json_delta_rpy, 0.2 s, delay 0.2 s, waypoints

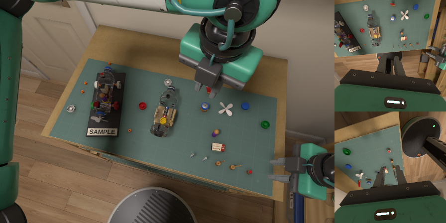R 502 -143 164, -8 26 -96, -96 -29 0, 30. L 497 109 370, -1 0 -100, 7 -100 0, 21. Base. Camera 306 61 700, 29 24 -93, 58 -82 -3

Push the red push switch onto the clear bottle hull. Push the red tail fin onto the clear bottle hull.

{"right": {"position": {"x": -3.2, "y": -1.1, "z": -44.5}, "rotation": {"roll": 0.2, "pitch": -0.2, "yaw": -13.3}}, "left": {"position": {"x": 21.0, "y": 5.5, "z": -31.5}, "rotation": {"roll": -0.3, "pitch": 1.8, "yaw": 11.8}}, "base": {"forward": 0.5, "left": 0.2, "turn_left": -0.1}}
